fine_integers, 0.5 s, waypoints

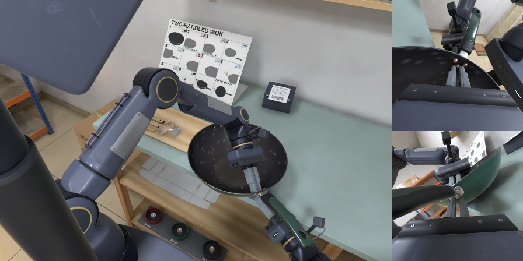R 424 -128 55, 48 87 10, 76 -35 -54, 7. L 445 -103 67, -57 -62 -54, -82 45 35, 8. Base. Camera -70 -199 746, 64 38 -67, 51 -86 0
42361,-12804,5493,-15424,-3933,-11980,716,44474,-10314,6736,12605,-17359,2338,770,0,0,0

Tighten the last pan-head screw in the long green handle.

42667,-12448,5648,-15855,-5507,-14086,448,44255,-10845,6473,10236,-19390,4850,368,4,5,1
